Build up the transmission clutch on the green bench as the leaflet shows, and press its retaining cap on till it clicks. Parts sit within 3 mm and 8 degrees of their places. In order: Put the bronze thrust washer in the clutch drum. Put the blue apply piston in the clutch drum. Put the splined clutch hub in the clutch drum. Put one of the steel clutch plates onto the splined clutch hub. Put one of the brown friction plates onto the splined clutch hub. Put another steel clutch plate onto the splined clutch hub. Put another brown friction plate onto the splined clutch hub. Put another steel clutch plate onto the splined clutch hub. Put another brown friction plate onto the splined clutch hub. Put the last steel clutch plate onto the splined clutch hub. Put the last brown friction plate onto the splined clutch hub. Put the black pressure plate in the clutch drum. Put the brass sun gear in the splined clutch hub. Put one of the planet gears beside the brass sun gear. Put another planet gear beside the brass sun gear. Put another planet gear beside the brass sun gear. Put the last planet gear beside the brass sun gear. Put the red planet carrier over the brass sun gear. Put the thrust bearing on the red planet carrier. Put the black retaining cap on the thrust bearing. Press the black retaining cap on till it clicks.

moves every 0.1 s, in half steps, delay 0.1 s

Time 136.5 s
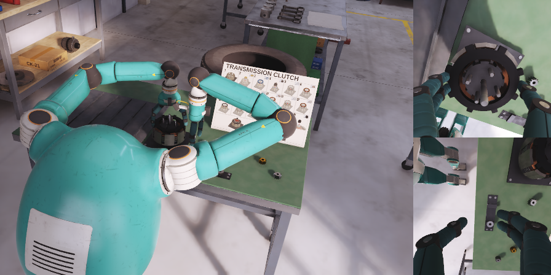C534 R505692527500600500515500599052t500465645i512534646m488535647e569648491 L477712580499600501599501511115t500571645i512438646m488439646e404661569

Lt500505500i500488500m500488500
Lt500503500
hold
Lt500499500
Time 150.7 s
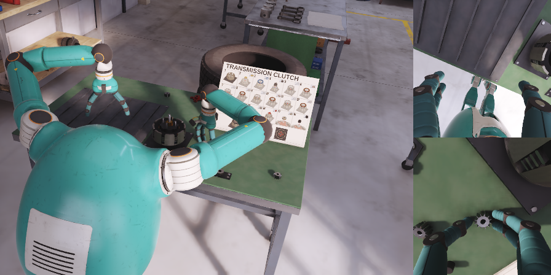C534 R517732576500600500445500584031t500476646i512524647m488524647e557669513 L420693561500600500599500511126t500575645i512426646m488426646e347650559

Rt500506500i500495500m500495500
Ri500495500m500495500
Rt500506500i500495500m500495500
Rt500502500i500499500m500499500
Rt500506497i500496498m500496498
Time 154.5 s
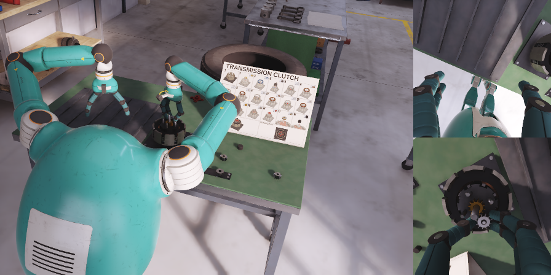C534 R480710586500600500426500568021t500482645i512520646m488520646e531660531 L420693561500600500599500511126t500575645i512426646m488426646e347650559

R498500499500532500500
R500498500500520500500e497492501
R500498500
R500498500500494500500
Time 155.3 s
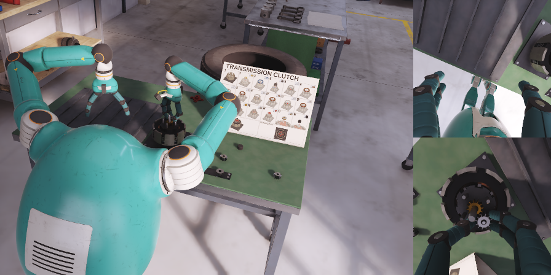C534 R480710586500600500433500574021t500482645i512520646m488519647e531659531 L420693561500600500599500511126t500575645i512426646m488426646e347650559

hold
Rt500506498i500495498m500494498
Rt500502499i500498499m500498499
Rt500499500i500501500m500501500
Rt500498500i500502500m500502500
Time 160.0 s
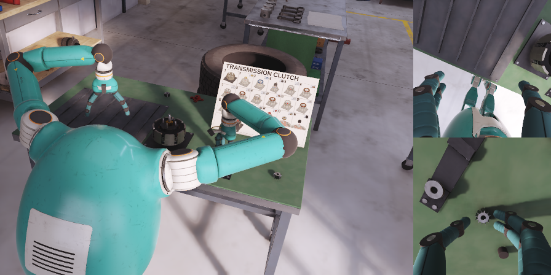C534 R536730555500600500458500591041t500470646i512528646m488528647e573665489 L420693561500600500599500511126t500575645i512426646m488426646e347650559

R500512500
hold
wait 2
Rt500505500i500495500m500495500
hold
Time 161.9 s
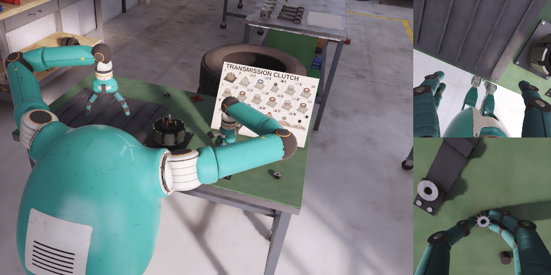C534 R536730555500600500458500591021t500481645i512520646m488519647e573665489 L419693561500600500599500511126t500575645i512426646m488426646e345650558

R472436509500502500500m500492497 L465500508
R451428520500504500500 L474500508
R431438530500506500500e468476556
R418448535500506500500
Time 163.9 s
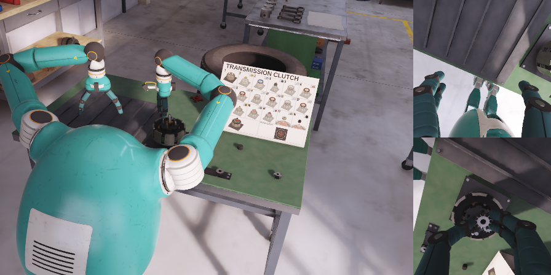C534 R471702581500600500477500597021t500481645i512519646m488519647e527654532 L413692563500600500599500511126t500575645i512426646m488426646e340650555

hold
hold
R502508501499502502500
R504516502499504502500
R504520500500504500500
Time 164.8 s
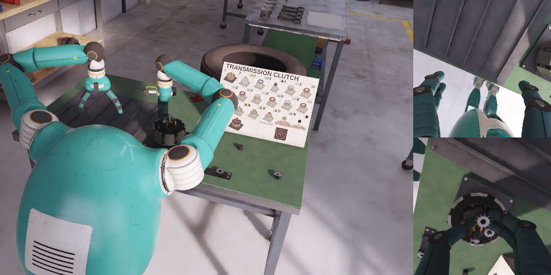C534 R472708581500600500479500598021t500481645i512519646m488519647e528657532 L413692563500600500599500511126t500575645i512426646m488426646e340650555

R500516500
hold
hold
R500500500
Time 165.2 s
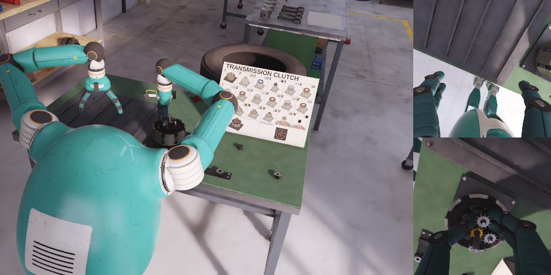C534 R472711581500600500479500598021t500481645i512519646m488519647e529659532 L413692563500600500599500511126t500575645i512426646m488426646e340650555

hold
Rt500506498i500495499m500494498
Rt500502499i500498499m500498499
Rt500499500i500501500m500501500
Rt500498500i500502500m500502500
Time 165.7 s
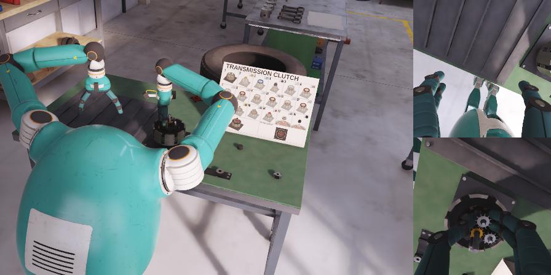C534 R472711581500600500479500598023t500480645i512520646m488520647e529659532 L413693563500600500599500511126t500575645i512426646m488426646e340650555

Rt500497500i500503500m500503500
Rt500496500i500503500m500503500
Ri500502500
Rt500496500
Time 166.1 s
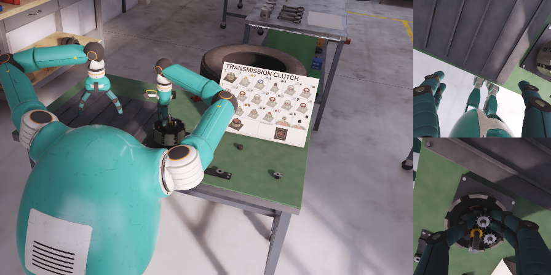C534 R471711581500600500479500598028t500478645i512523647m488523647e528659532 L413693563500600500599500511126t500575645i512426646m488426646e340650555

hold
Rt500496501
Rt500496501
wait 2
R503486499
R503466497t500496501
R503440497
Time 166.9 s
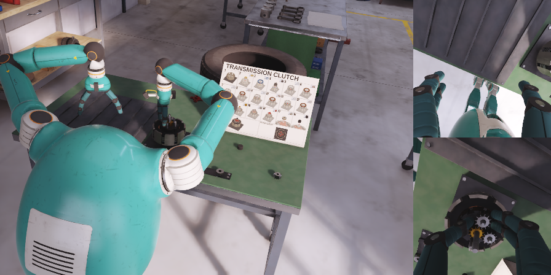C534 R472709581500600500479500598031t500476645i512523647m488523647e528657532 L413693563500600500599500511126t500575645i512426646m488426646e340650555

R507428494t500499500
R528438486498502499500t500501500
R554458478e543474473
R576484469500504500500
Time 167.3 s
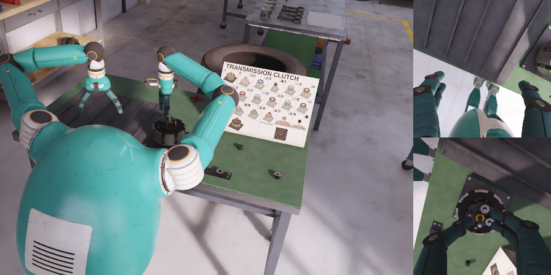C534 R476696579500600499480501598032t500474646i512523647m488523647e532651529 L413693563500600500599500511126t500575645i512426646m488426646e340650555

R588502461500504500500
R596514458500504500500
R598512459500506500500
R598514459498506499500
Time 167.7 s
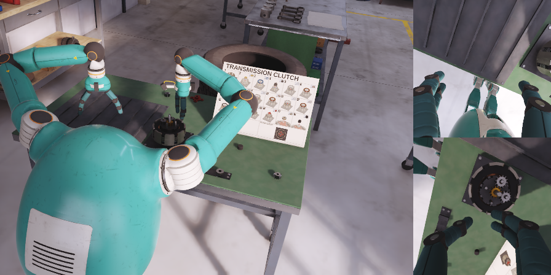C534 R492696572500600500482500598032t500475646i512523647m488523647e546652521 L413693563500600500599500511126t500575645i512426646m488426646e340650555

R596514458498506499500e569504430
R597512456500506500500e565500424
R599512457500506500500e556498425
R599514457498506499500
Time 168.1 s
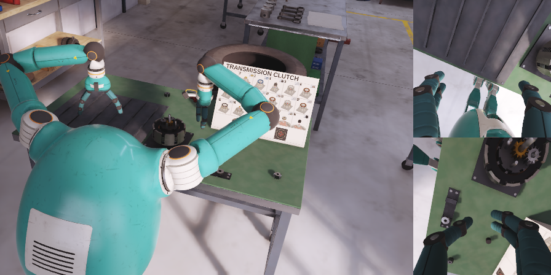C534 R516699562500600500487500599032t500475646i512523647m488523647e564653502 L413693563500600500599500511126t500575645i512426646m488426646e340650555

R598510459498506499500
R598512459498506499500
R598512459500506500500
R597512456500506500500
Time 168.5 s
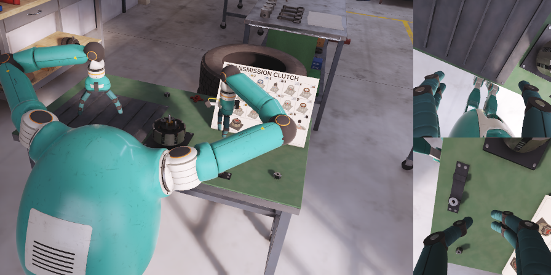C534 R537702553500600500492500600032t500475646i512523647m488523647e573654485 L413693563500600500599500511126t500575645i512426646m488426646e340650555

R597512456501506498500
R598512459501506498500
R598512459500506500500
R599512457498506499500
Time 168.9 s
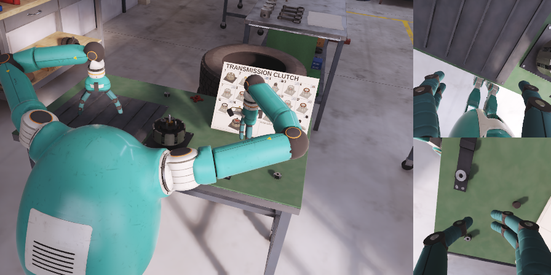C534 R556704545500600500495500600032t500475646i512523647m488523647e576653473 L413692563500600500599500511126t500575645i512426646m488426646e340650555

R596512458498506499500
R595518460500506500500
R587526463
R569544470501504498500
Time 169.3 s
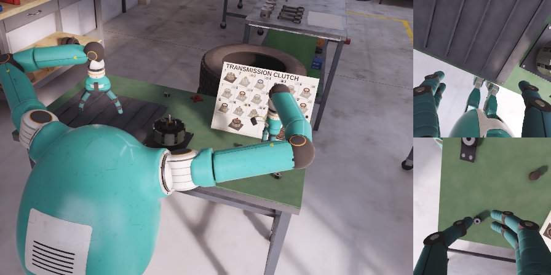C534 R579708535499600500500500600032t500475646i512523647m488523647e577652459 L413692563500600500599500511126t500575645i512426646m488426646e340650555

R546560481
R524554491
R508536497
R500518500
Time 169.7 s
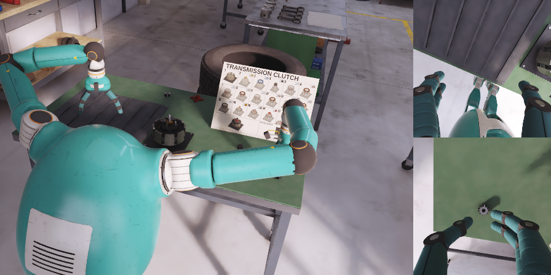C534 R588719531500600500502500600032t500475646i512523647m488523647e578653457 L413693563500600500599500511126t500575645i512426646m488426646e340650555

hold
hold
hold
R501516503500502500500t500496500i500505500m500505500
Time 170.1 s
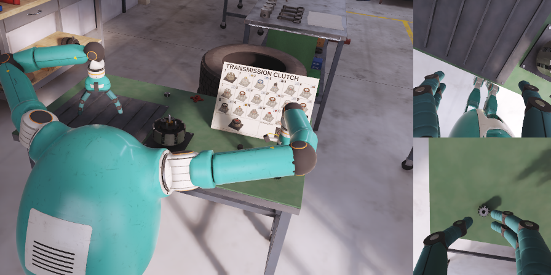C534 R588720531500600500502500600032t500475646i512523647m488523647e578653457 L413692563500600500599500511126t500575645i512426646m488426646e340650555

R503530503
R502524501
hold
hold
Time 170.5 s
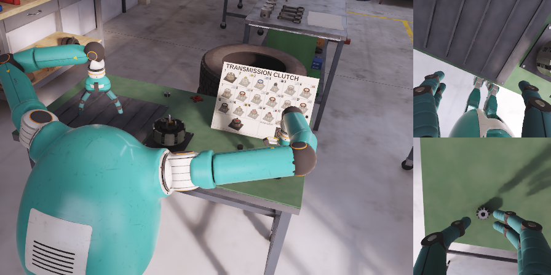C534 R588724532500600500502500600040t500471646i512528647m488528647e578655458 L413692563500600500599500511126t500575645i512426646m488426646e340650555

R500504500
R501522503
R501540503e500504509
R502538501
R499524502
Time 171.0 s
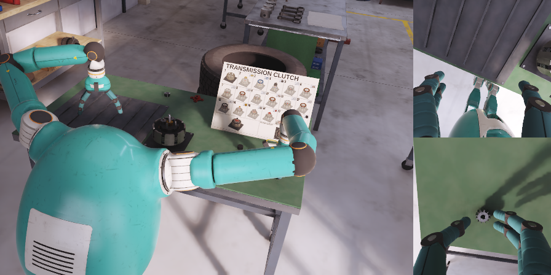C534 R588730532500600500503500600040t500471646i512528647m488528647e578655459 L413693563500600500599500511126t500575645i512426646m488426646e340650555

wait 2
R500500500
hold
Rt500505500i500496500m500495500
Rt500506500i500495500
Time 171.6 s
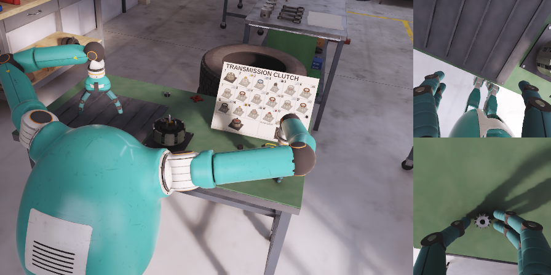C534 R588732532500600500502500600040t500471646i512528647m488528647e578656459 L413692563500600500599500511126t500575645i512426646m488426646e340650555

Ri500495500m500495500
Rt500506500i500495500m500494500
Rt500506500i500495500m500495500
Rt500506500i500495500m500494500
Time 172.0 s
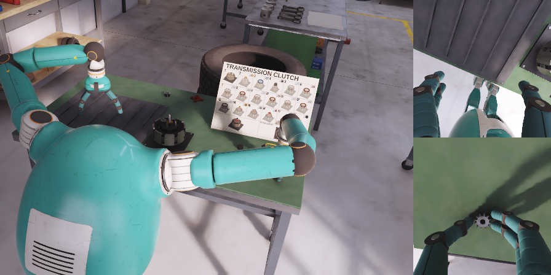C534 R588732532500600500502500600028t500478646i512523647m488522647e578656459 L413692563500600500599500511126t500575645i512426646m488426646e340650555

Rt500506500i500495500m500494500
Rt500503499i500499500m500499500
Rt500507497i500496498m500496498
Rt500512495i500493497m500492497
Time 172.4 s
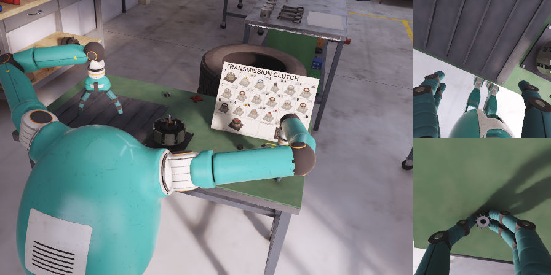C534 R588732532500600500502500600022t500480646i512520647m488519647e578656459 L413693563500600500599500511126t500575645i512426646m488426646e340650555

R500498500t500515494i500490497m500489496
R500484500t500513495
R497468501500502500500t500513495i500490497m500489496
R481450507500506500500
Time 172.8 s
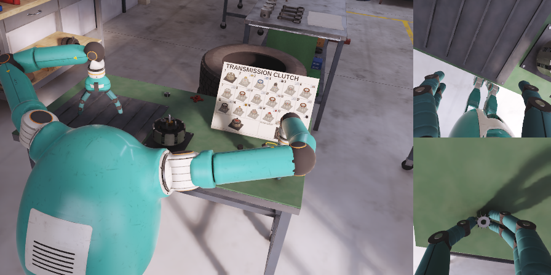C534 R588729532500600500503500600020t500482645i512519646m488519647e578655459 L413692563500600500599500511126t500575645i512426646m488426646e340650555

R459442517500508500500
R437452526500512500500
R421470534500514500500
R409478540499518502500
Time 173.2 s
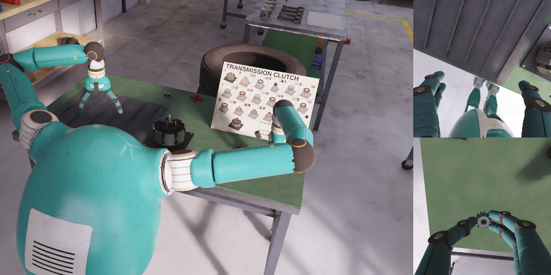C534 R576719537500600501511499599020t500482645i512519646m488519647e578654462 L413692563500600500599500511126t500575645i512426646m488426646e340650555

R407480541499520502500
R404480542500522500500e493502554
R404480542500522500500
R406480543499522502500
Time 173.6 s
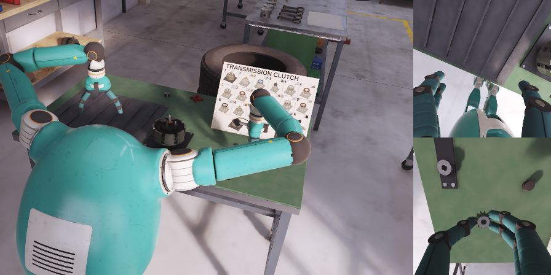C534 R555714546501600500527500596020t500482645i512519646m488519647e576655474 L413692563500600500599500511126t500575645i512426646m488426646e340650555

R406482543499524502500
R403480544502524501500
R404480542502524501500
R404480542499524502500e466496575
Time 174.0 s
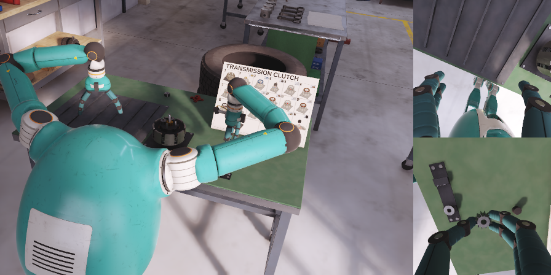C534 R534710555500600500543500590020t500482645i512519646m488519647e571657490 L413693563500600500599500511126t500575645i512426646m488426646e340650555

R406478543499524502500e459490576
R404478542500524500500e452490577
R405480540500524500500e445492576
R404480542502522501500e440492574
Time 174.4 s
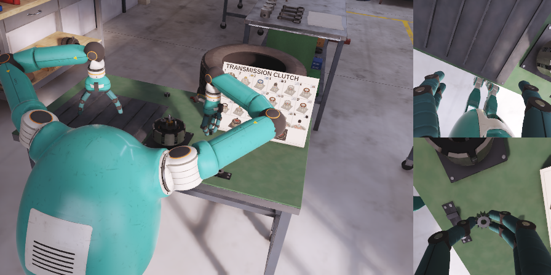C534 R514706564500600500558500581020t500482645i512519646m488519647e561655507 L413692563500600500599500511126t500575645i512426646m488426646e340650555

R406480543502520501500e435490569
R407480541502518501500
R410480538499516502500
R423484533499514502500
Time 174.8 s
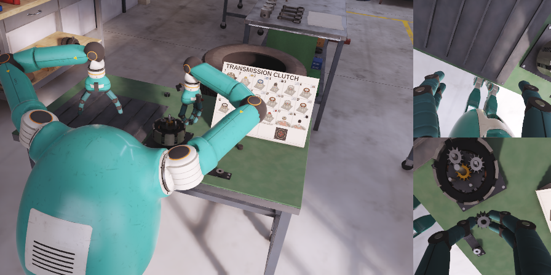C534 R494702573500600500569500572020t500482645i512519646m488519647e547653521 L413693563500600500599500511126t500575645i512426646m488426646e340650555

R440492525502510501500
R464504516
R482514510500502500500
R494514504500502500500
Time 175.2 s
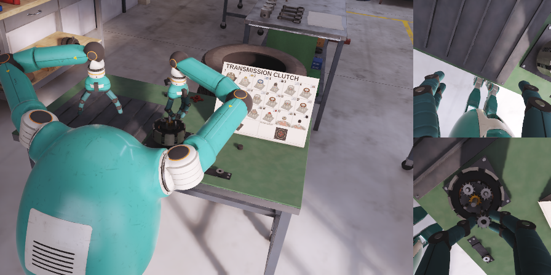C534 R485702577500600500573500569020t500482645i512519646m488519647e539653526 L413692563500600500599500511126t500575645i512426646m488426646e340650555

hold
hold
hold
R497508501500504500500
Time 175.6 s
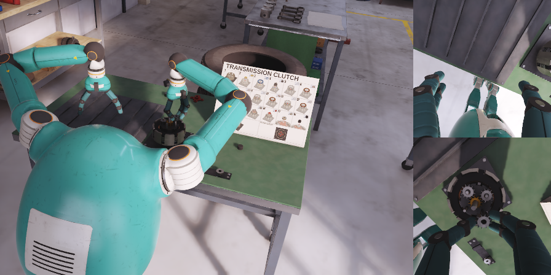C534 R484703577500600500573500568020t500482645i512519646m488519647e539654526 L413692563500600500599500511126t500575645i512426646m488426646e340650555

R494516504500506500500
R495522502501504498500
R497522501
R498522499
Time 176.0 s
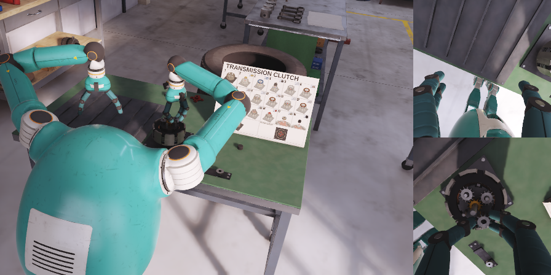C534 R484707578501600501575499566020t500482645i512519646m488519647e539656527 L413693563500600500599500511126t500575645i512426646m488426646e340650555

R500518500
R500510500
hold
hold
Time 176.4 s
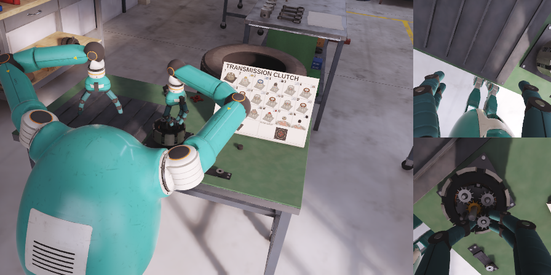C534 R484709578501600501575499566020t500482645i512519646m488519647e539657527 L413693563500600500599500511126t500575645i512426646m488426646e340650555

R500500500t500509497i500492497m500491497
Rt500503499i500497499m500497499
Rt500499500i500501500m500501500
Rt500498500i500502500m500502500
Rt500497500i500504500m500503500
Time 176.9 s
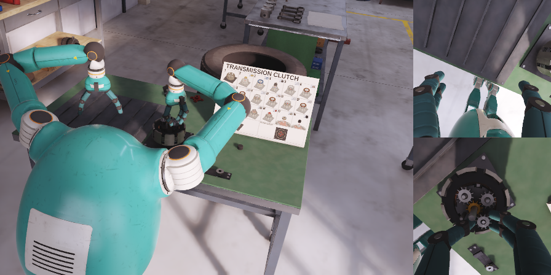C534 R484709578501600501575499566023t500480646i512520646m488520647e539657527 L413692563500600500599500511126t500575645i512426646m488426646e340650555

Rt500497500i500504500m500504500
Rt500497500i500503500m500503500
Rt500497500i500501500
hold
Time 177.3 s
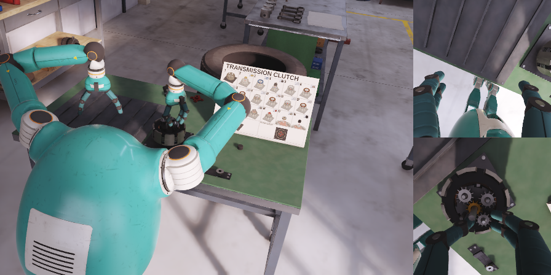C534 R484709578501600501575499566030t500477645i512524646m488524647e539657527 L413692563500600500599500511126t500575645i512426646m488426646e340650555

Rt500497500
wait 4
R498484499t500497500 L492506514t500492500i500508500m500508500
R498466499e497476497 L481512531500498500500t500487500i500513500m500513500
R503442497t500499500 L467522558500494500500t500488500i500512500m500512500
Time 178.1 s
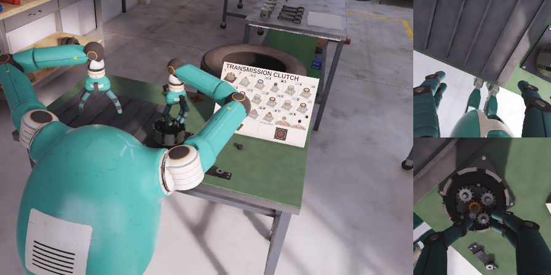C534 R483706578501600501575499566033t500474645i512524646m488524647e538655527 L411694566500600500599500511118t500568646i512433647m488433647e339651554

R513428491t500501500 L455528579500490500500t500491500i500512500m500511500
R532438477499500502500 L450532589500486500500t500493500i500512500m500512500
R547458464 L449534591502484501500t500494500i500512500m500512500
R544480467 L449536591502484501500t500494500i500512500m500511500
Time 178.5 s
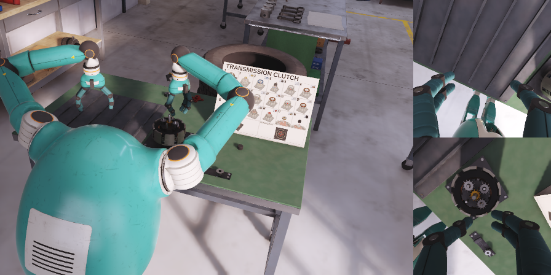C534 R490693573500600501575500566032t500475645i512524646m488524647e543649522 L401700584500600499598500521093t500558646i512448647m488447647e335655552

R530492478 L449534593502484501500t500494500i500512500m500512500
R514498489 L446534594503484499500t500493500i500512500m500512500e504512506
L446536594503484499500t500492500i500512500m500512500e507508508
R500500500 L447534592502484501500t500491500i500512500m500512500e517514516
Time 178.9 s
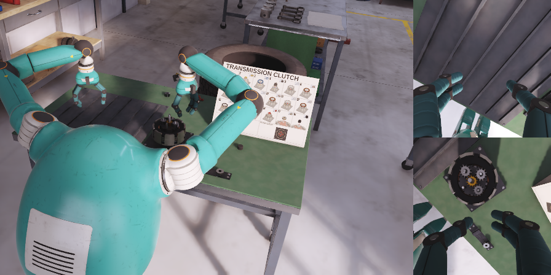C534 R493692570500600501575500566032t500475645i512524646m488524647e547649519 L390708604501600499595500532072t500550646i512461647m488461647e335658553

L449534593502484501500t500491500i500511500m500511500
L449536593502484501500t500491500i500505500m500505500
L449534593502484501500t500490500i500504500m500504500
L451534588502488501500t500488500
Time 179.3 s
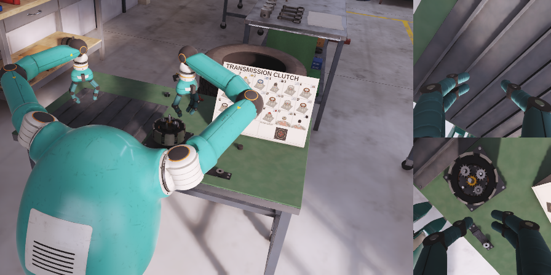C534 R493692570500600500575500566032t500475645i512524646m488524647e547649519 L378715623500600499590500543053t500539646i512470647m488469647e342663559

L458530578502490501500t500499500i500503500m500503500
L471520559t500496499i500506499m500506499
L483512536502496501500t500499500i500501500m500501500
L493504516t500492499i500503499m500503499
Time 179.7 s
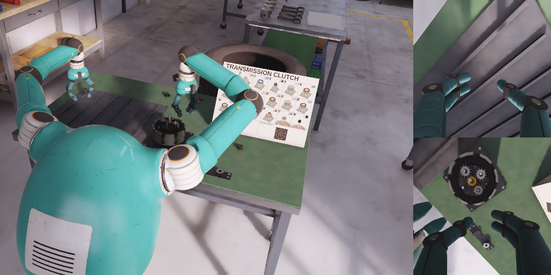C534 R494692570500600500575500566032t500475645i512524646m488524647e547649519 L371720636500600499588500548043t500534645i512474646m488474646e352666564

Lt500497500i500497500m500498500
Lt500497500
L502500501
B500500499
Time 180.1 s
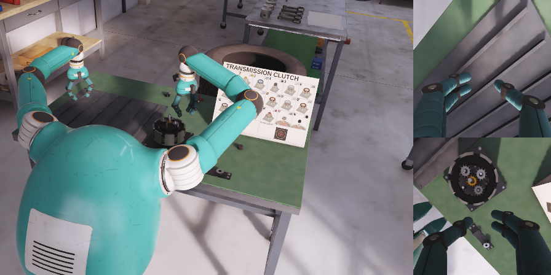C534 R493692570500600500575500566032t500475645i512524646m488524647e547649519 L371720637500600500588500548040t500530645i512472646m488472646e352666565

B503502492
B508506480
B514510465
L500504504500500500500 B519513451
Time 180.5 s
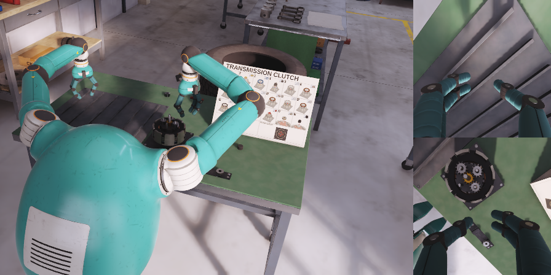C534 R498692570500600501578500562032t500475645i512524646m488524647e549649516 L380720643500600500590500543040t500529645i512471646m488472646e357666573

B524515440
B527517432
B528518428
B529518427
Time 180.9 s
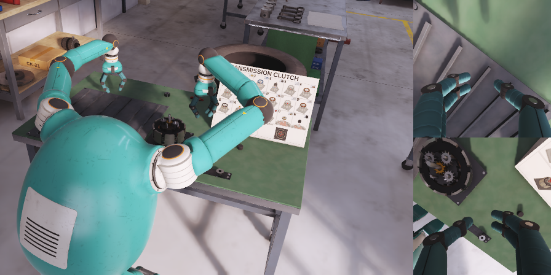C534 R516692569500600500589500546032t500475645i512524646m488524647e556649506 L414720664500600500597500525040t500529645i512471646m488472646e378666599

B528518429
B526516434
B522514442
B518512453
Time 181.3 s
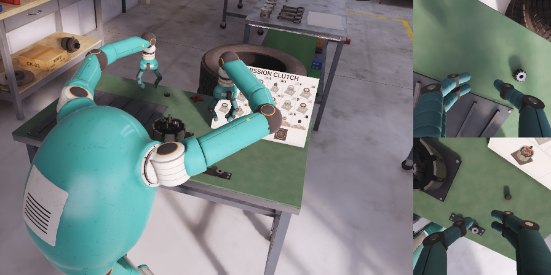C534 R534692564500600500596500527032t500475645i512524646m488524647e560649494 L453721677500600500600500505040t500529645i512471646m488472646e404666620

B513509467
B507505481
hold
hold
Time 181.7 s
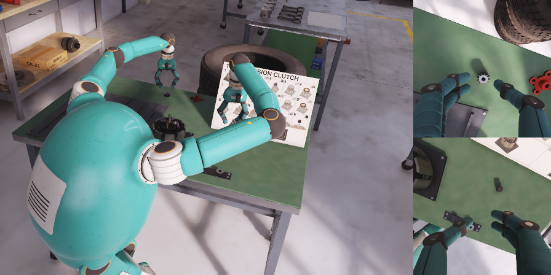C534 R540692561500600500598500521032t500475645i512524646m488524647e561649490 L466721680500600500600500498040t500529645i512471646m488472646e414666626

hold
hold
hold
hold
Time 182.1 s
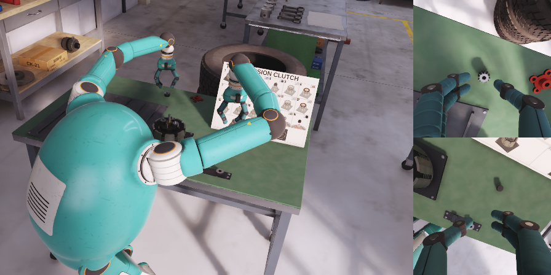C534 R539692561500600500598500521032t500475645i512524646m488524647e561649490 L466720679500600500600500498040t500529645i512471646m488472646e413666626

hold
L502512495500490500500
L507526490500482500500
L509538491500480500500
